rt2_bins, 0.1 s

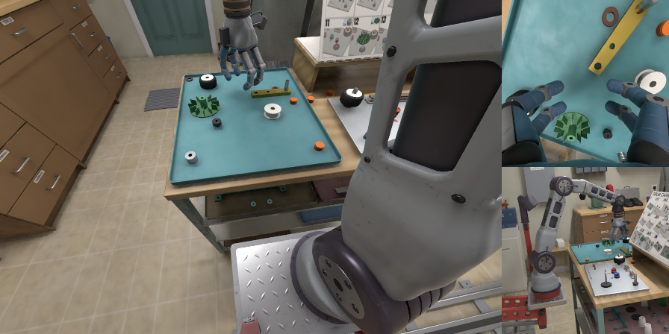R 819 127 59, 0 -2 -100, -82 -57 1, 60, tips 18 -38 139, 18 38 139, -18 38 138, -18 -38 139. Base. Camera 318 179 317, 57 -9 -81, -16 -99 0

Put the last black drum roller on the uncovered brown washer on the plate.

0 140 142 127 128 128 136 134 128 128 128 128 128 128 128 128 128 128 128 128 128 128 128
